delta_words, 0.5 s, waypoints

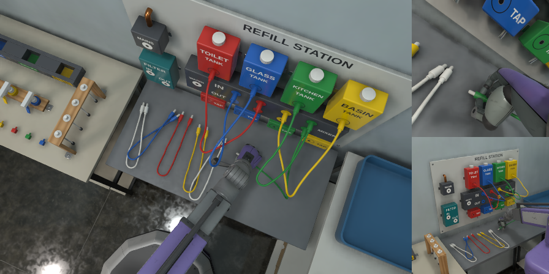R 133 1272 252, -3 100 2, 57 0 82, 0, tips 18 35 104, 19 57 102, 6 34 81, -8 30 74, -17 31 65. Base. Camera 2017, -1 97 25, 100 1 0

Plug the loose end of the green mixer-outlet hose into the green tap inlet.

R right 12 up 35 away 2 tipaway 5 cw 14 tipleft 4t503524482i505479484m500498492r500498493l501499493 B500500500
